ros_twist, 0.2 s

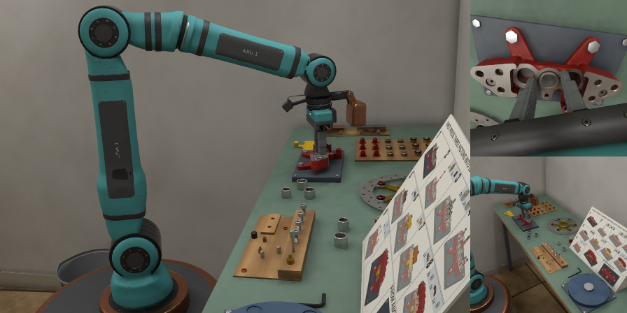R 588 151 56, 1 0 -100, -22 98 0, 33. Camera 550 -1178 505, -15 94 -32, 99 12 -9

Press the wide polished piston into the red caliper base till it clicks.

twist: {linear: {x: -0.001, y: 0.000, z: 0.016}, angular: {x: 0.00, y: 0.00, z: 0.00}}
gripper: {position: 0.040}
